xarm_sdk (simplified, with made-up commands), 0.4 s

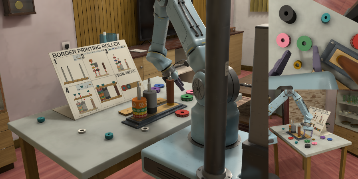R 414 -279 69, -44 -37 -82, -65 76 1, 66. Base. Camera -436 779 489, 71 -64 -30, -68 -73 -5
arm.set_servo_cartesian([413.8, -278.7, 68.8, 179.4, -35.0, -139.1])
arm.set_gripper_position(782)
base.move(0.0, 0.0, 0.0)

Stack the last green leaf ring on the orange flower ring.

arm.set_servo_cartesian([416.3, -284.6, 62.2, 179.6, -35.0, -139.2])
arm.set_gripper_position(789)
base.move(0.0, 0.1, 0.0)
